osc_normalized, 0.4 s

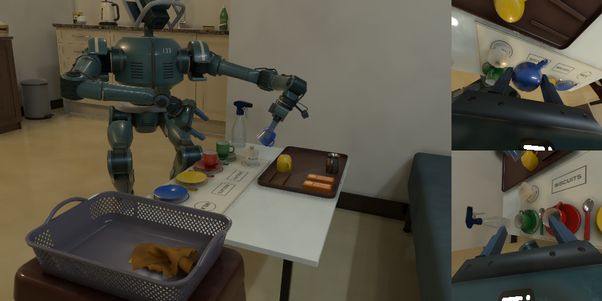R 371 160 168, -15 78 -61, 73 -32 -60, 86. L 470 390 158, -11 -42 -90, 87 -48 12, 57. Base. Camera 1752 -201 543, -90 30 -31, 30 95 4

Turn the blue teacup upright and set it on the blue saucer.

[0.313, -0.297, 0.126, 0.262, 0.532, -0.569, -0.57, 0.206, -0.532, 0.063, -0.512, 0.295, 0.253, 0.11, 0.000, 0.000, 0.000]
